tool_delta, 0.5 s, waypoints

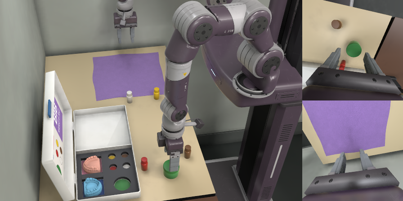R -106 976 1483, -1 100 0, -99 -1 -14, 44. L 69 1014 845, 0 100 0, 16 0 -99, 71. Base. Camera 1088, 0 67 74, 100 0 0

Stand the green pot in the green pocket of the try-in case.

R500500500 L501504538500500500500 B500500500
